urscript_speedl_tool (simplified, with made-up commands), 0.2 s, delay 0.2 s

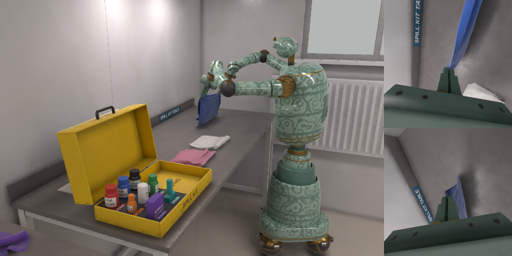R 204 473 2416, -40 90 19, 80 45 -40, 3. L 70 436 2138, -40 90 19, 81 44 -38, 2. Base. Camera 667, 0 30 96, 100 1 0

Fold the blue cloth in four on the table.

right: speedl(in_tool([0.001, 0.043, -0.020, 0.00, 0.00, 0.00]), a=5)
right: rq_move(255)
left: speedl(in_tool([0.000, 0.044, -0.018, 0.00, 0.00, 0.00]), a=5)
left: rq_move(255)
set_base([0.000, 0.000, 0.00])
